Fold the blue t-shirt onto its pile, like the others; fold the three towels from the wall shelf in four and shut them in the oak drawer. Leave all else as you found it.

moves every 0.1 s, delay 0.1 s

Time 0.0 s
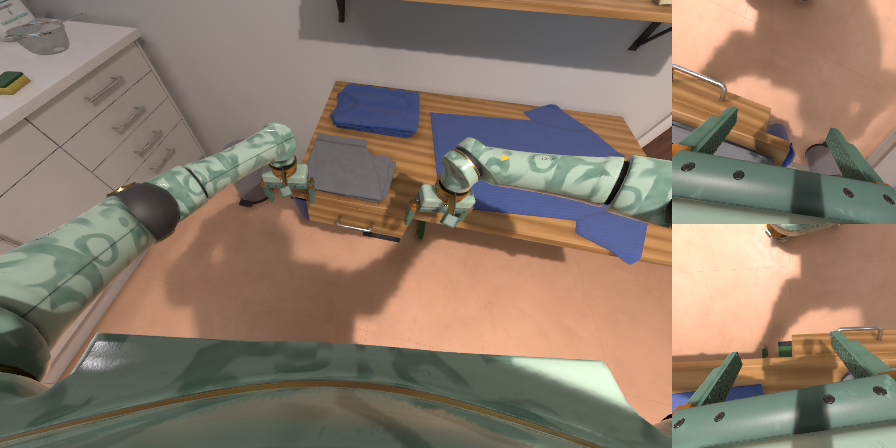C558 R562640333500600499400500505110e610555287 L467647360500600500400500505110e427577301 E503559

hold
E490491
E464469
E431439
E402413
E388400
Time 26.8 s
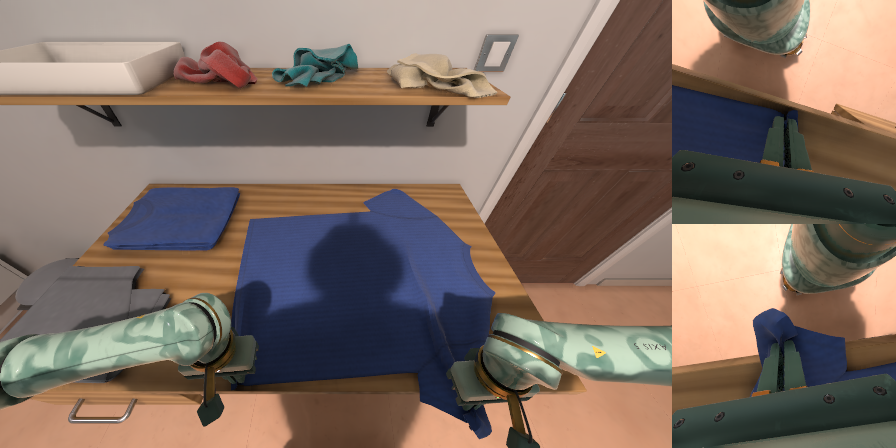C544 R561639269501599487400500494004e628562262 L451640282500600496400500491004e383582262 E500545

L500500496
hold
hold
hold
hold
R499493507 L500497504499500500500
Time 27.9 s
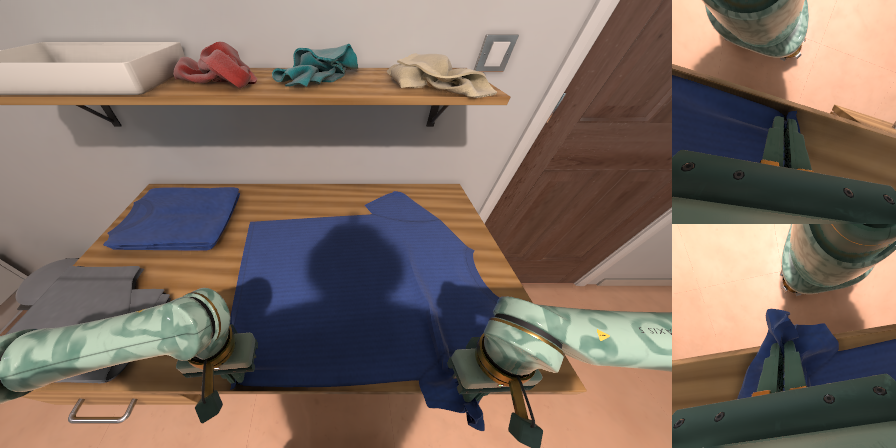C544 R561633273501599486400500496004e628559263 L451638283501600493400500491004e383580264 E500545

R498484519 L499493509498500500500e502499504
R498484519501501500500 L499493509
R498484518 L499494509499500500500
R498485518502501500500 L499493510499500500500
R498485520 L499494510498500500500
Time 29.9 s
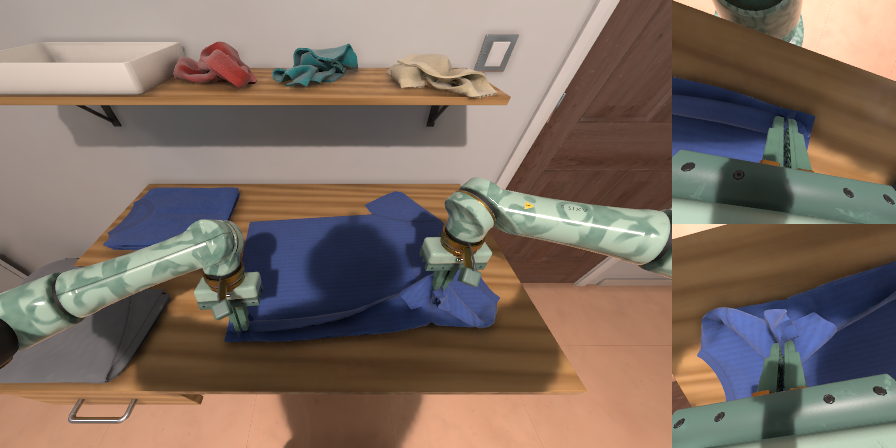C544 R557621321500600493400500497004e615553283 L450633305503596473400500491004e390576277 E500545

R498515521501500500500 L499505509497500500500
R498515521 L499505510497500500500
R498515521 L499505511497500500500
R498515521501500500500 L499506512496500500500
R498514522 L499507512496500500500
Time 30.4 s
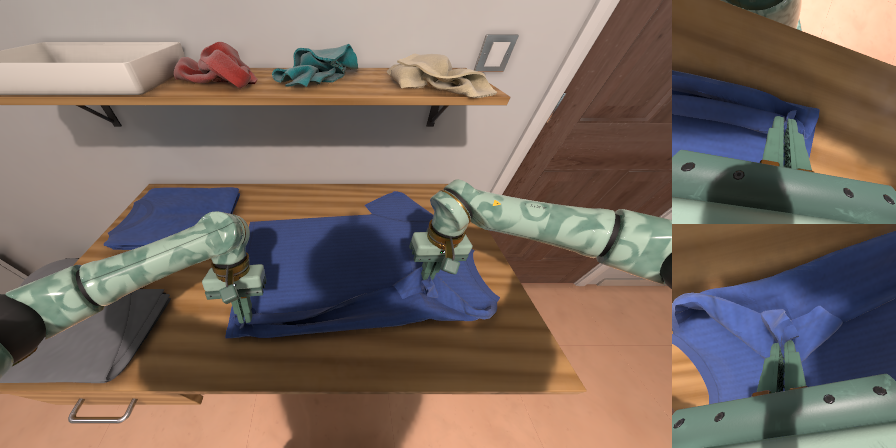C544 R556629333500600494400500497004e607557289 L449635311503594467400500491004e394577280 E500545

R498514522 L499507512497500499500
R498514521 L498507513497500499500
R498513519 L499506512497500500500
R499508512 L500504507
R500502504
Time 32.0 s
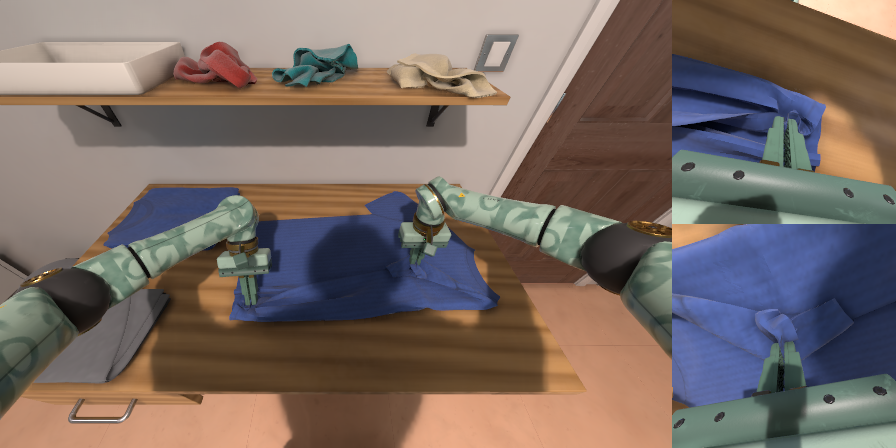C544 R554639350500600494400500499004e593562296 L448640323505586448400500491004e408577290 E500545

R500502513501501500510 L499500514492500499510
R500502508500501500507 L497501509495500500507
R501500503500501500510 L496501503498501500507
R502500500 L495501500
R501500500501500500517 L494501500501500501519
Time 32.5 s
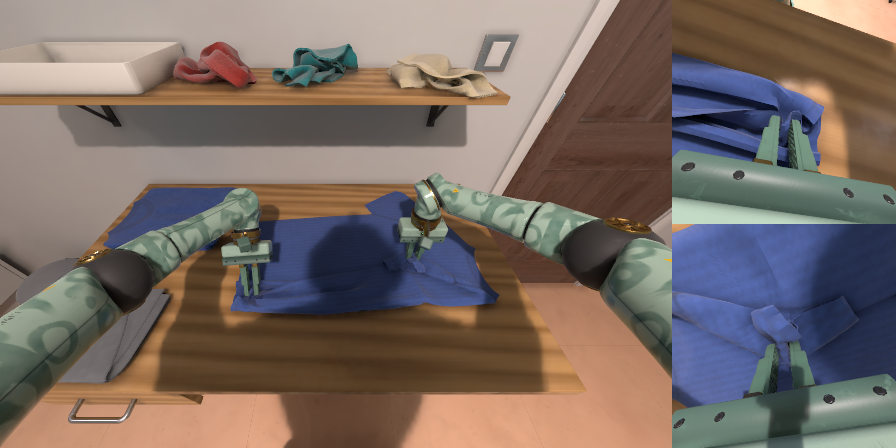C544 R555640355500600495400500501022e588562298 L447640328506579439400501491020e422575296 E500545

R501501501 L494501500
R502501501500500500511 L494501500501500500511
L494502499
R501500500500500500511 L494501499500500500510
R501500501 L494501500
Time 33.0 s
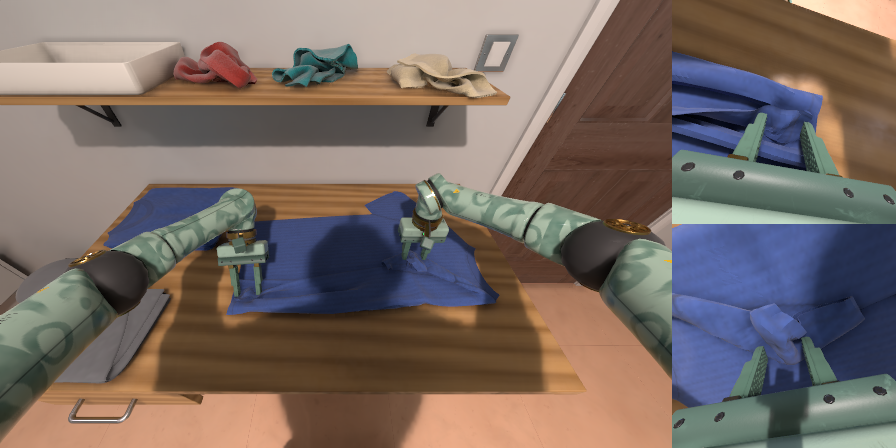C544 R556640356500600495400500501054e588563298 L444640329505580440400500491052e420575296 E500545

R501499501 L495500501
R500493501503500500500 L496495502505500501500
R500486502505500500500 L496490504509500501500
R500482502507500500500 L498486505511500501500
R500483501507500500500 L499485505511500501503e478498492
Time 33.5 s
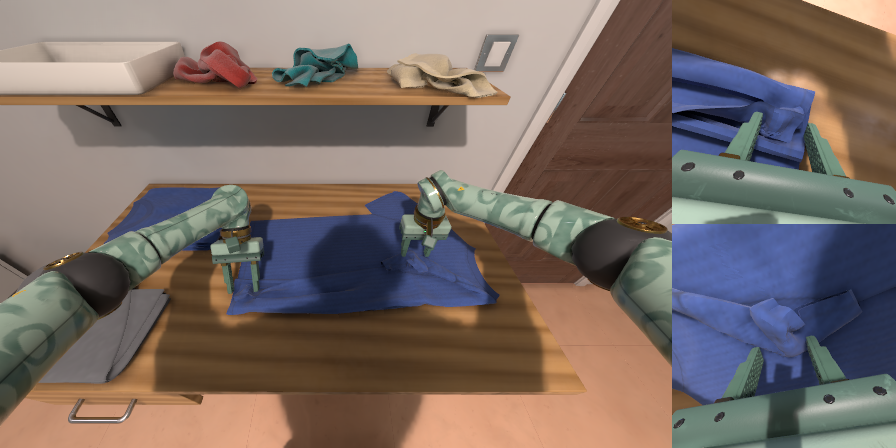C544 R556637357500600500400500501055e591561297 L442638330505585447400500491052e415574294 E500545

R500484501506500500500 L499486505511500501500
R500484502506500500500 L498487505510500501500
R500489501 L499491503506500500500
hold
R500500500500500500500
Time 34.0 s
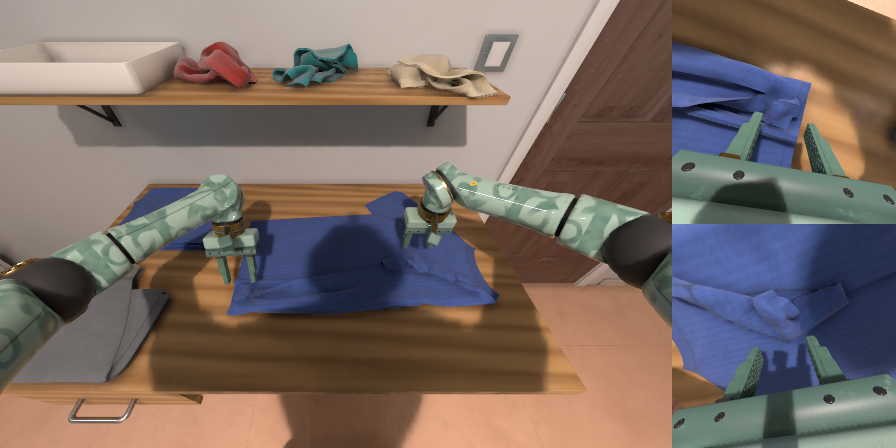C544 R556630357500600510400500500055e597557295 L441632333503592461400500492055e405572291 E500545

L500500500
hold
hold
R502501495502500500500 L502502498508500501500
R504501492505500500500 L503503496516500502496
R505501490506500500500 L503503495518500502500
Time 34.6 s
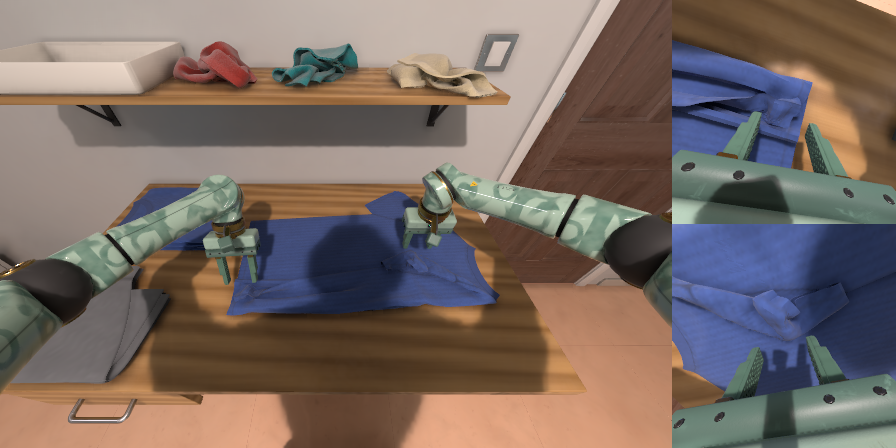C545 R556630357500599511400500500055e598557294 L442632332503594465400500492055e403573289 E500545

R505501490505500500497 L503502496518499501500
R505502490505500500500 L503503496518500501500
R504501490505500500497 L503502496519500501496
R504501490505500500500 L504501495519500501500
R505501490505500500500 L504501496518500501500
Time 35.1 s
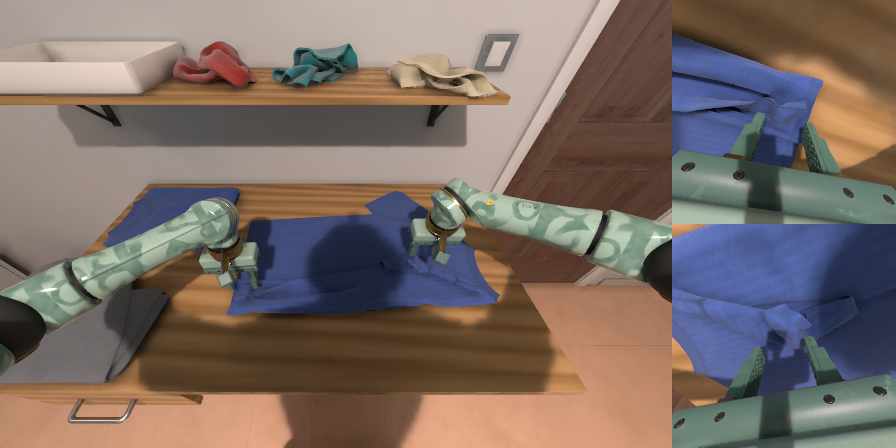C544 R559631352500598521400500500051e606558289 L443634330500600500400500491047e393577278 E500545

R505502490505500500500 L503501496518500501500
R504503491505500500500 L503502496517500502500
R502508494505500500500 L502506497512500501500
R501515498504500500500 L500511499506500500500
R500518500503500500500 L500513500504500500500
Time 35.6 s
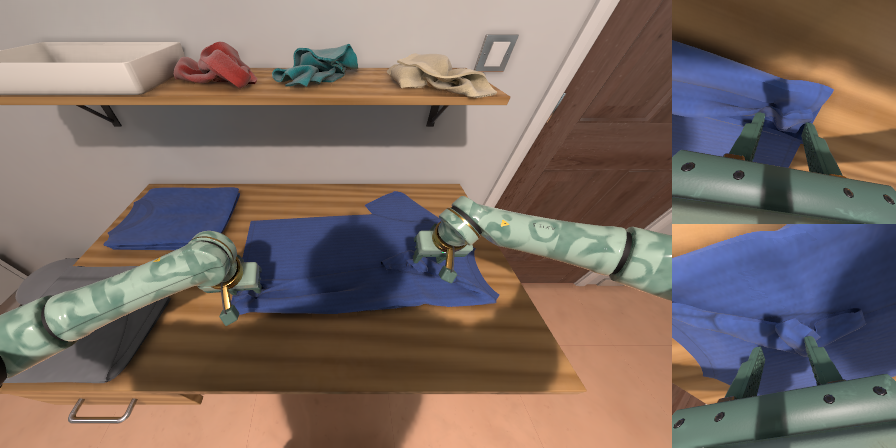C544 R561633347500595530400500500051e612560284 L445635329497595530400500491047e388581270 E500545

R500517500503500500500 L500513500503500501497
R500510500 L500508499502500500496
R500503500501500500497
R500499500500500500496 L500500500500500500503
R500499500500500500490 L500501500499500500490
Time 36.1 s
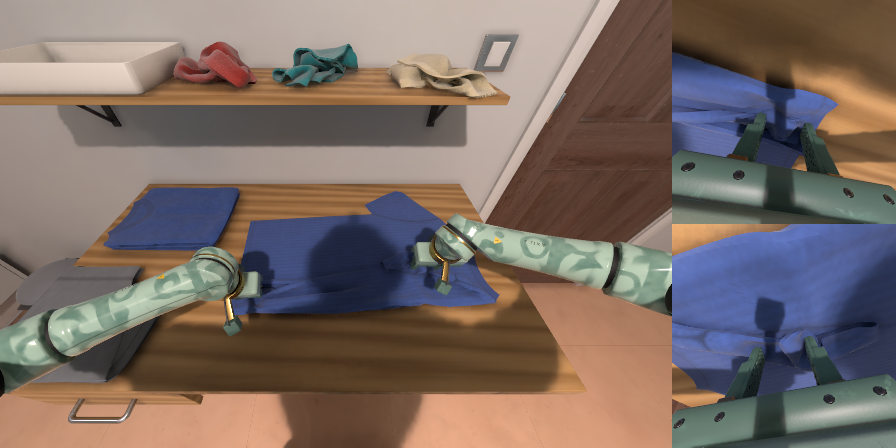C544 R561640347500594534400500500048e611564283 L445640329497594535400500491043e388584267 E500545

hold
R500500499
hold
hold
hold
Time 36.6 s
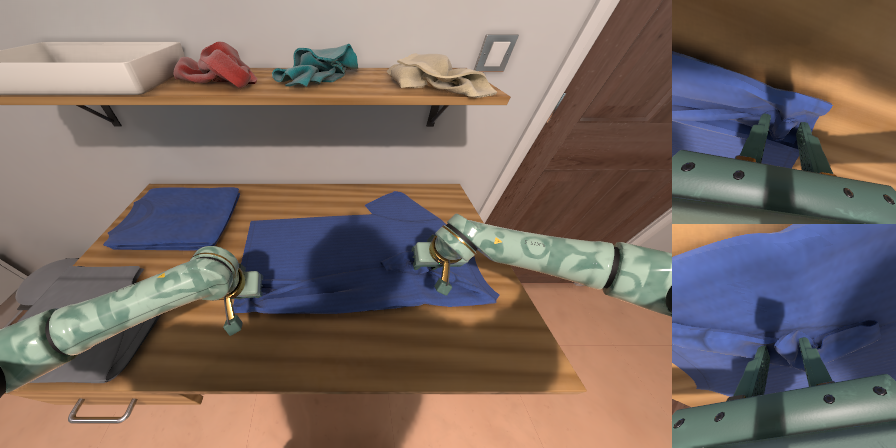C544 R561640347500594534400500500038e612564283 L445640329497594534400500491034e388584267 E500545

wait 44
R500500500500500500490 L500500500500500500490
R500500500500500500490
R500499500500500500493 L500500500500500500497
hold
hold
R500500500500500500490 L500501499500500500490
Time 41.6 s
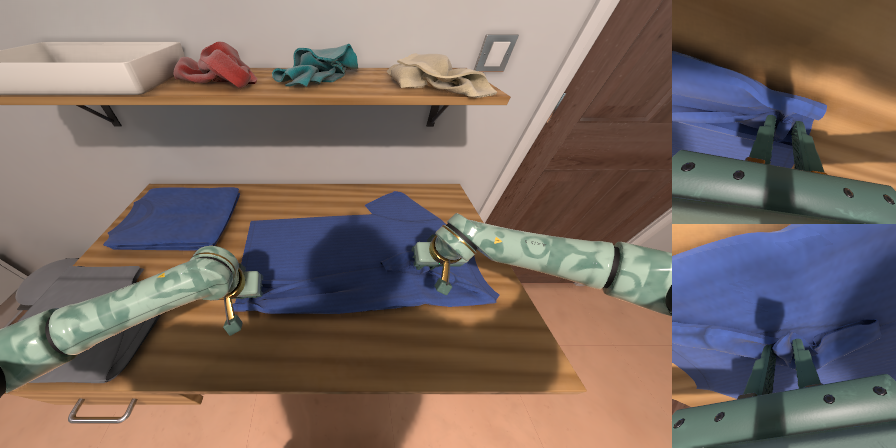C544 R561640347500594534400500500023e612564283 L445640329497594534400500491021e388584267 E500545

hold
R500500499500500500497
hold
hold
R500500500500500500495 L500500500500500500494
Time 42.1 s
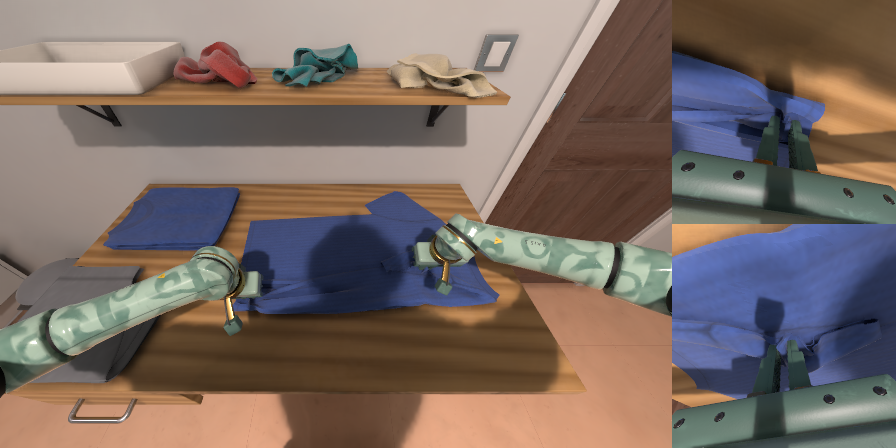C544 R561640347500594534400500500010e612564283 L445640329497594535400500491012e388584267 E500545

R500500500500500500495 L500500500500500500494
hold
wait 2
R500499500500500500490
hold
hold
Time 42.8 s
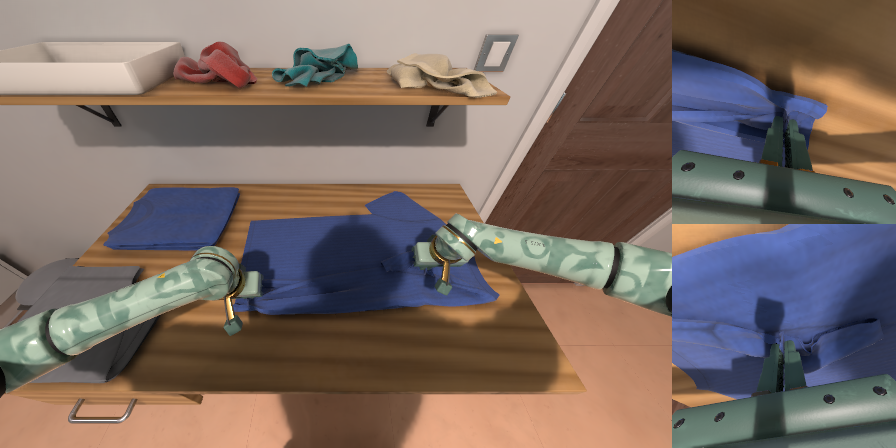C544 R561640347500594534400500500004e611564283 L445640329497594535400500491005e388584267 E500545

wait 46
R501489491497500500500 L500496494
R503478482494499500500 L501491489499500500500
R504473478493498499500 L502488487498500500500
R504473477493498499500 L503488487
R504473477493499500500 L503488488499500500500
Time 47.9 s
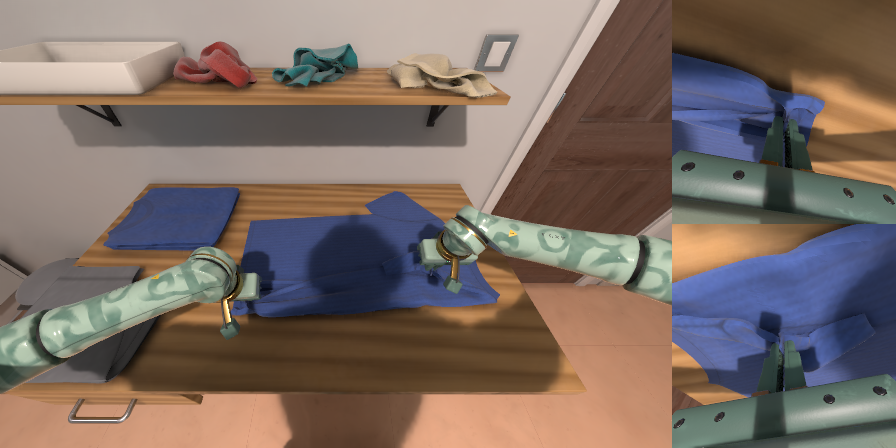C544 R562632341500596528400500499004e615559281 L445637325497594533400500491005e387583267 E500545

R503474478493499500500 L502488488498500500500
R503473478493499500500 L503488487
R504473478493498500500 L503488487499500500500
R504473477493498500500 L503488487498500500500
R504476477493499499500 L502490487
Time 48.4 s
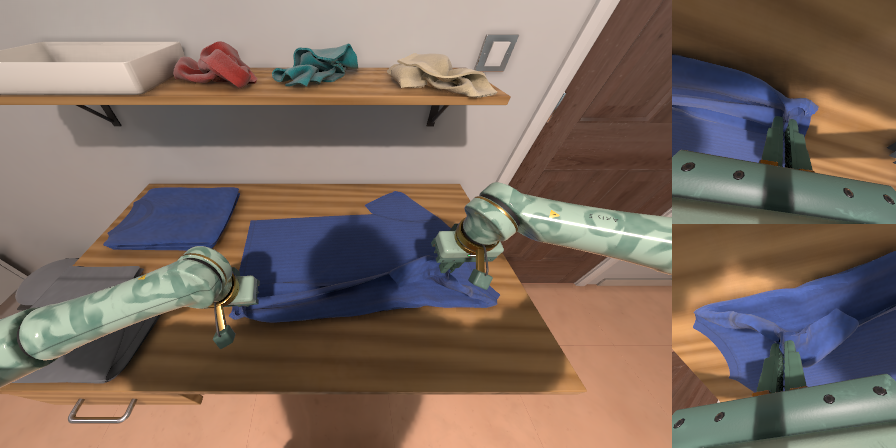C544 R564618330499599517400500496004e621550277 L447631318498595531400500491005e385580267 E500545

R505489474492499499500 L502495485
R506503470492500500500 L502500482498500500500
R506510469493500500500 L502502481
R506512469493500500500 L502502482498500500500
R506511469493500499500 L501502482
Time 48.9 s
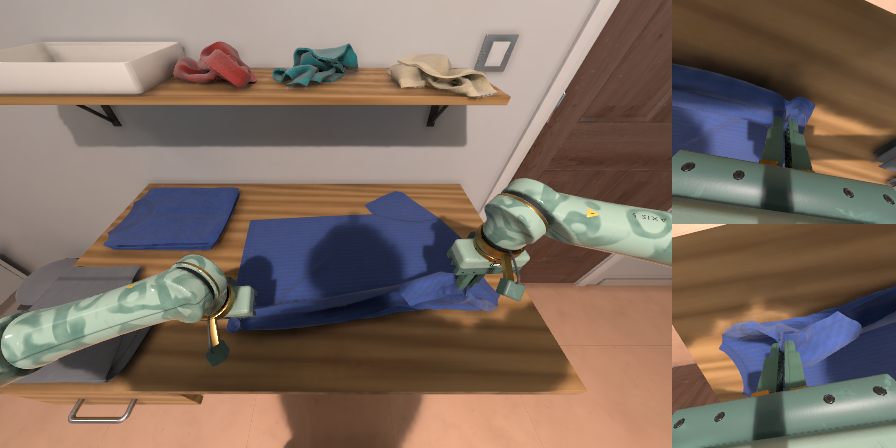C544 R566614315500600504400500495004e625547272 L448628310498596529400500491005e383579265 E500545

R506511469493500499500 L501503481498500500500
R506511469493500500500 L502503481
R506511469493500500500 L502502481499500500500
R507511470494500500500 L502502481498500500500
R506511470494500499500 L501503481
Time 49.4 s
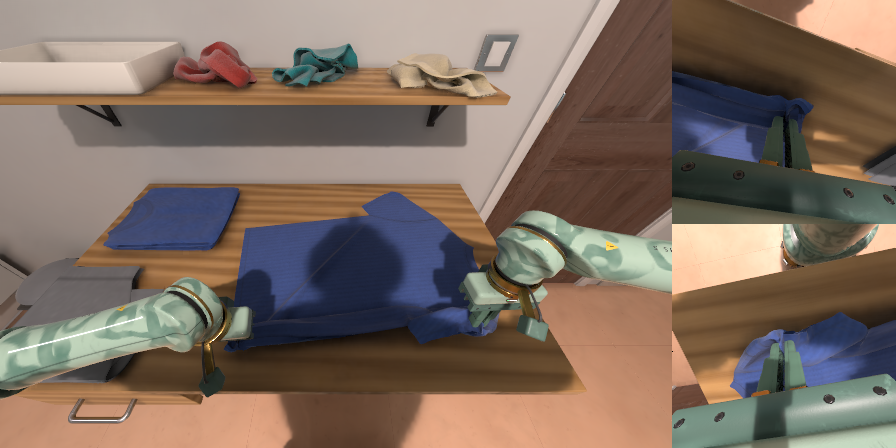C544 R570620298500600491400500495004e629549265 L449630300498596526400500491005e382580262 E500545

R505513470494500499500 L501506482498500500500
R504515470494500500500 L501508481497500500500
R503516470494500500500 L502509481496500500500
R503516470495500500500 L502510481496500499500
R504516470495500500500 L502510481497500499500
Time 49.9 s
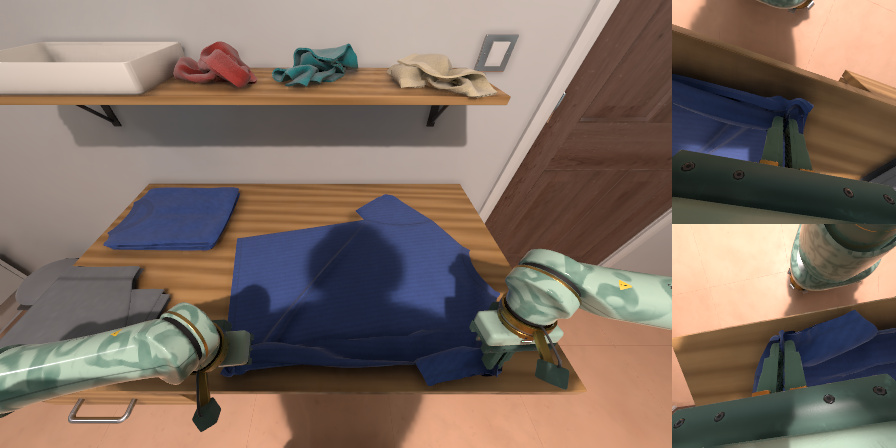C544 R572628282501598480400500496004e632551259 L450634290498598522400500491005e381582259 E500545

R504515470495500500500 L501509481497500500500
R503515470495500500500 L501509481496500500500
R503515472495500499500 L502509482
R502509482 L501505489498500500500
hold
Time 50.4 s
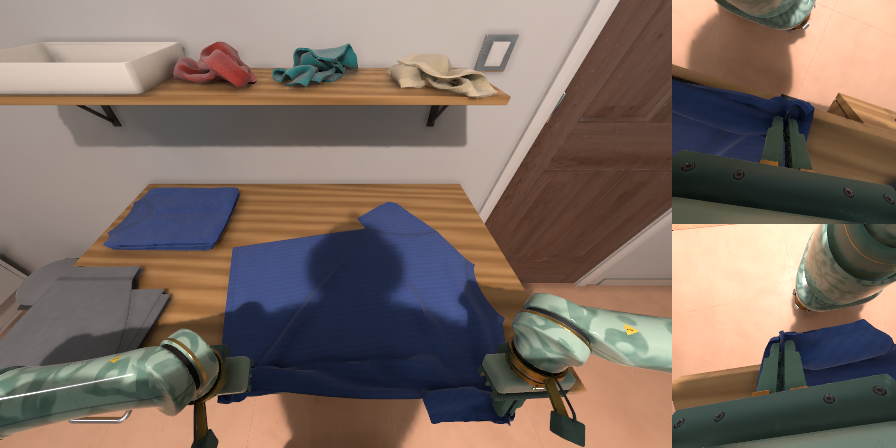C544 R574637266501596471400500496004e633554254 L451639280499599516400500491005e381585255 E500545

L500500500
hold
hold
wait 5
R500499501
R499492506502499500500
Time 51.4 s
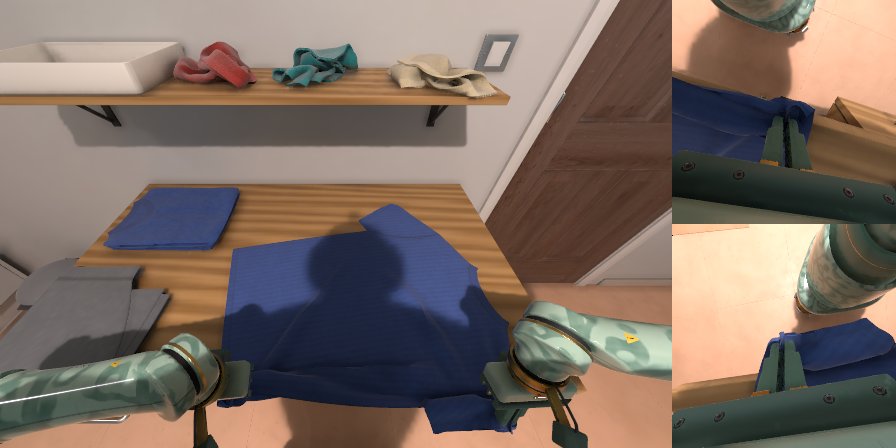C544 R574637265502596470400500496004e633555253 L451639279499599515400500491005e381585255 E500545

R499484511504498501500
R498481513504498501500
R498481514504497500500
R498481514504497500500
R498482514505498500500
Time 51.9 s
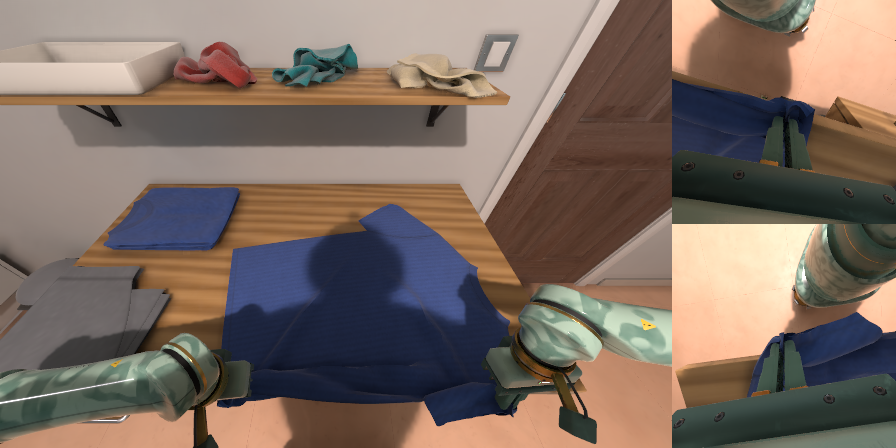C544 R574630270502597476400500492004e634552253 L451639279499599515400500491005e381585255 E500545

R498485517506499500500
R499488519508500501500
R499490521509500501500
R499490521509500501500
R498490521509500501500
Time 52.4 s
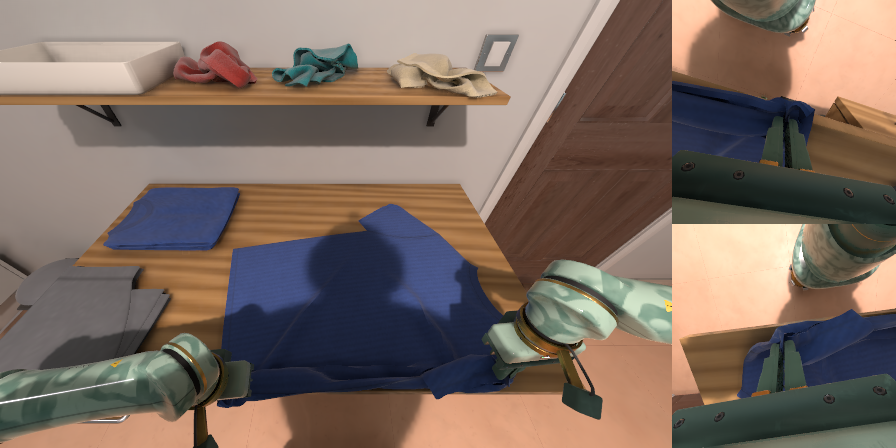C544 R573622280501599489400500490004e634549253 L451639279499599515400500491005e381585255 E500545

R498491520509500501500
R499498519509500501500
R499506518509500501500e499498503
R498509517509500501500e499501503
R498509516509500500500
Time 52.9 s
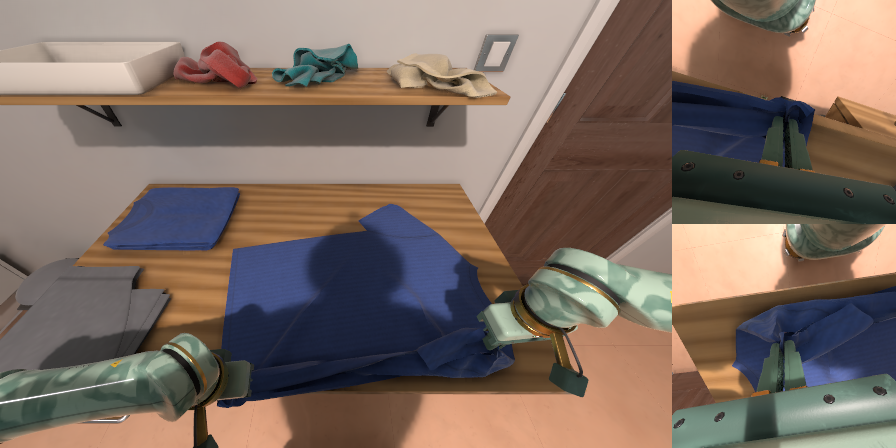C544 R572621291499600505400500491004e634548254 L451639279499599515400500491005e381585255 E500545

R498509516509500500500
R498510516509499501500
R498512515508499501500
R499514514507500501500
R499514514507500501500
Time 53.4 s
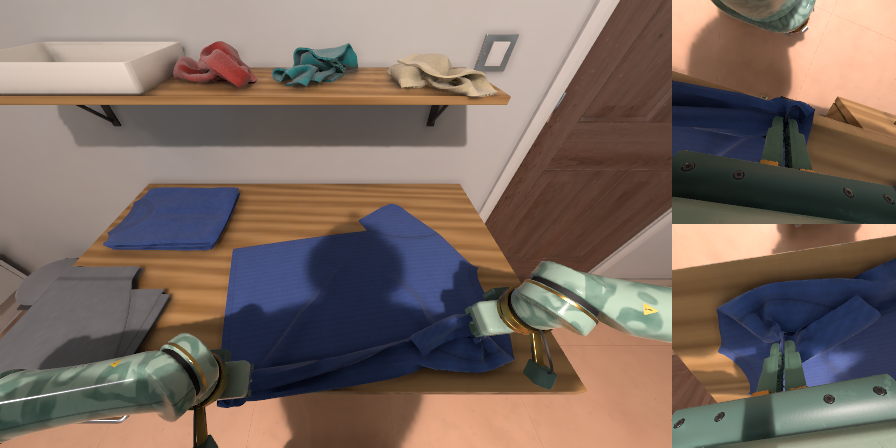C544 R571626300498598521400500490004e633551256 L451639279499599515400500491005e381585255 E500545

R498514514507500501500
R498515513507500501500
R498514512506500501500
R499508508504500500500
hold
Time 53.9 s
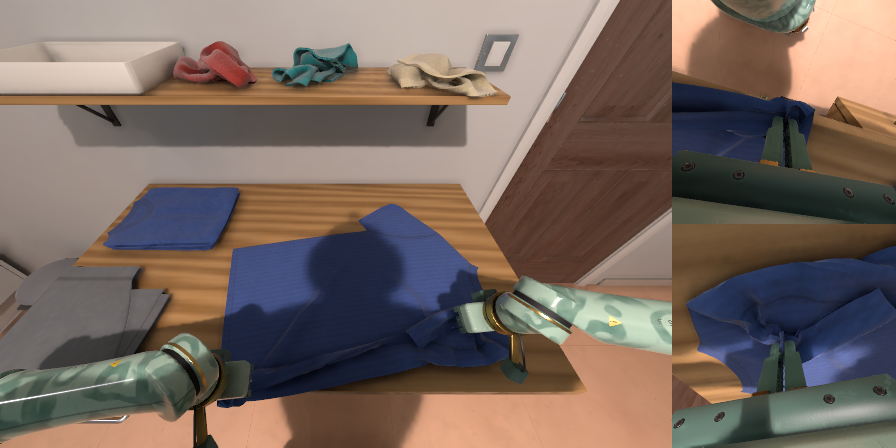C544 R570635307497594533400500491004e631555258 L451639279499599515400500491005e381585255 E500545

R500499500
hold
hold
R500502503 L500501505501499500500
R499504505 L499501510502498500500
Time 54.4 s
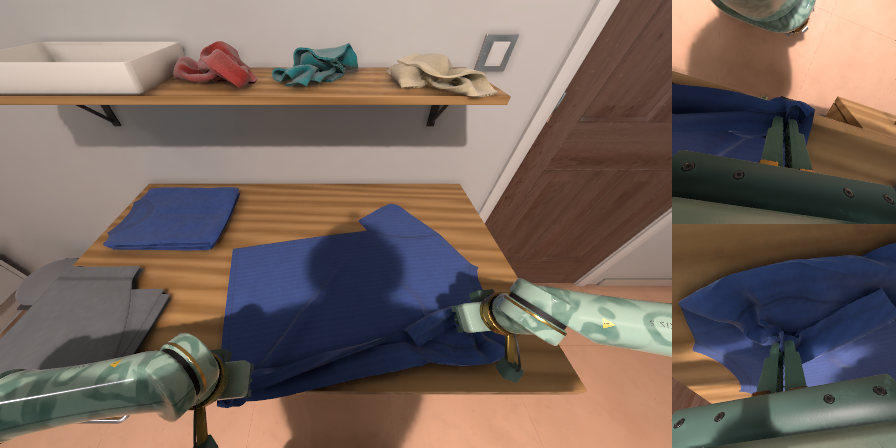C544 R570635308497594534400500491004e631556259 L451639279499599515400500491005e381585255 E500545

R499505506 L499501512502498500500
R499505507 L499501512502498500500
R499505507 L500501512503498500500
R499505506500500500510 L499502511503498500507
R499504503500500500508 L499501507
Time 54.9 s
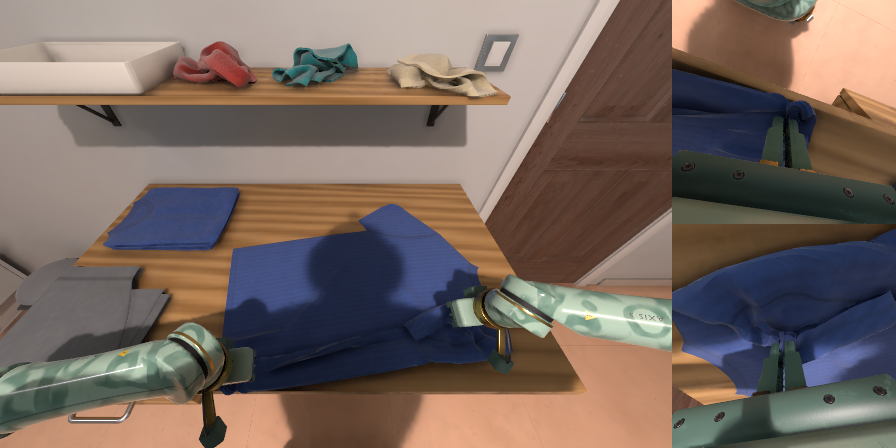C544 R569638312497594534400500491004e629557261 L451640286498598519401500487005e382585256 E500545

R499502501500500500515 L498501503500499500513
L498501500
R501500499500500500513 L498501499500500500513
L497501499
R500500500500500500512 L497501500500500500512
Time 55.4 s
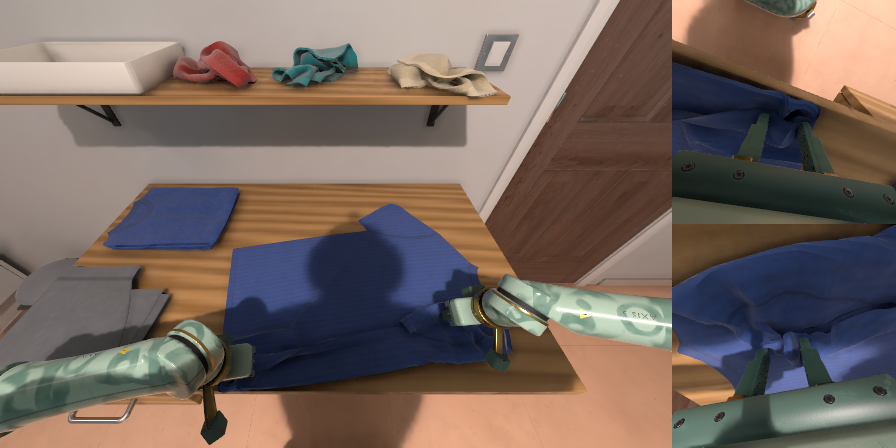C544 R569639312497594534400500491037e629558262 L450641287498598520401500486037e382585256 E500545

L497501500
R500498500 L498499500
R500488502499500500500 L498488503
R501476504498500500500 L499477506
R501471506497500500500 L499471507
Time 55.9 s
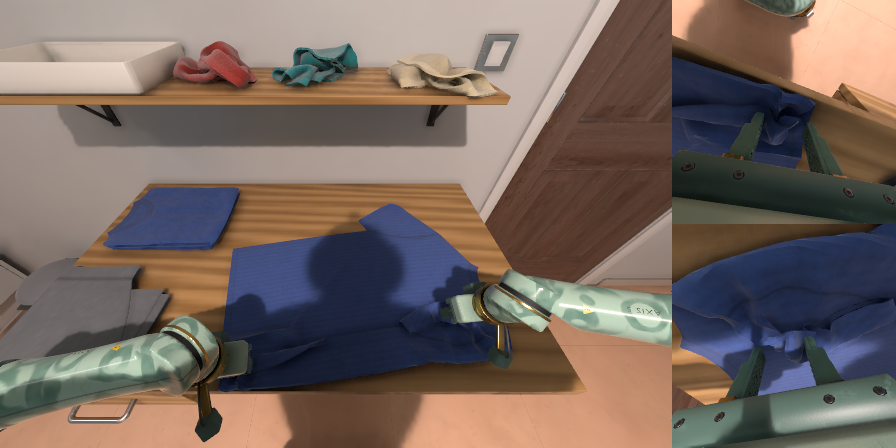C544 R569636313497594533400500491049e629557262 L448637288498598520401500486049e380583256 E500545

R502471506497500500497 L497471508
R509476509497500500500 L489477512
R517482511 L481482516500500501496
R521485513499500500500 L478484518
R522485513499500499497 L478484518500500500500
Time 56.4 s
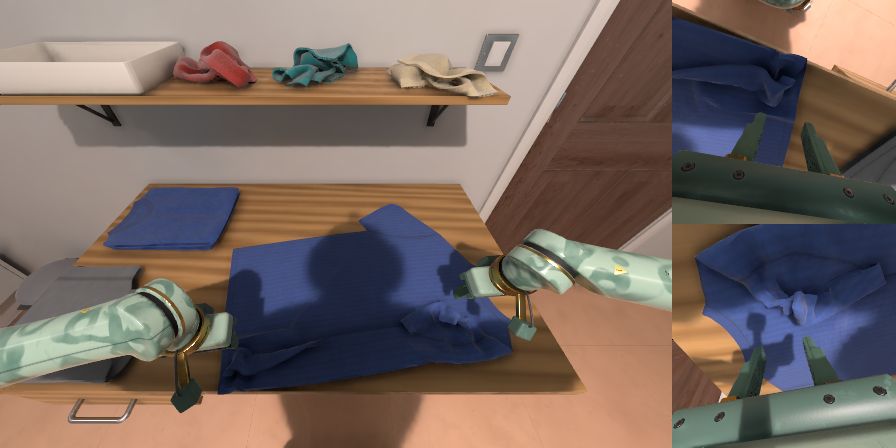C544 R575623318497596528400500491046e631550260 L443625294497598520401500486045e377575259 E500545

R522484513499500499500 L478484518
R522485513498500500500 L477484518500500500496
R521485513 L477484518
R521485513499500500495 L478484518
R522485513499500499500 L477484518
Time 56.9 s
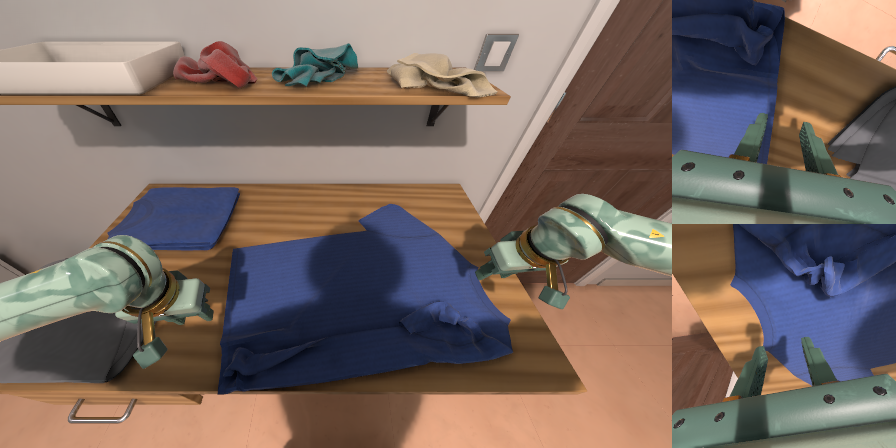C544 R586615326497597526400499490038e633546257 L430616304497598519401500486041e371564256 E500545

R520486512499500499500 L479485517
R512491507 L487490511
L495497503501500500497
hold
hold
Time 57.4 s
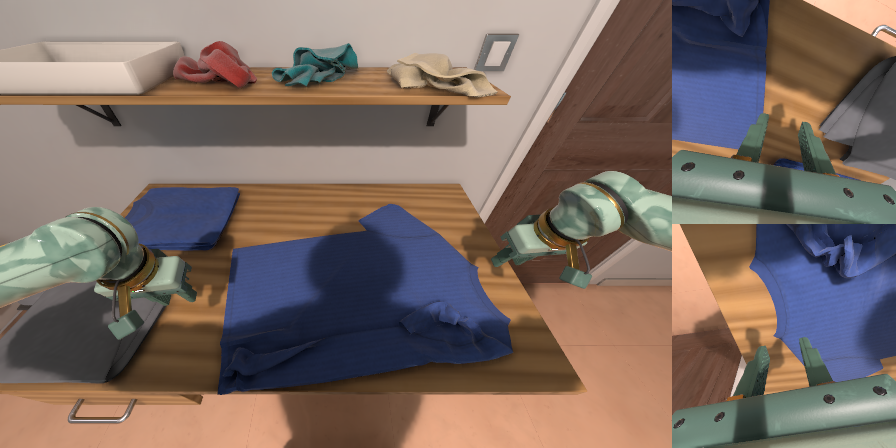C544 R593610330498597525400500490038e634544256 L423611310497598520401500486038e368559254 E500545

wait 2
L500499500
hold
R500499500e500500500 Le500504501
Re501502500
R500499499e501504499 Le499505502
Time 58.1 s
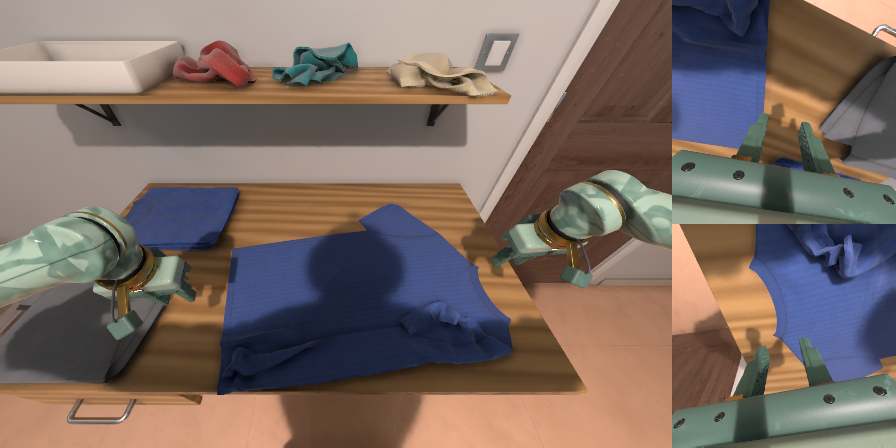C544 R593609329498597525400500490038e634544256 L423610310497598520401500486038e368559253 E500545

Re501506499 Le499504503
Re502507499 Le499505503
Re502508500 Le499506503
Re502510500 L500499500e499507504
Re502511500 Le498507505
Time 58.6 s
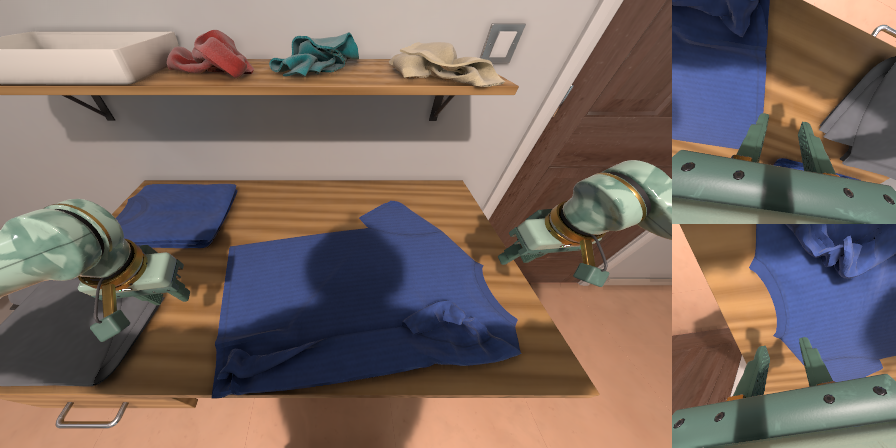C544 R593604327498597525400500490038e634542253 L423604307497598520401500486038e367557252 E500545

Re502511500 Le498508505
Re502512500 Le499508504
Re501512500 Le499508504
Re502512501 L500499499e499509505
Re502511501 Le498509506
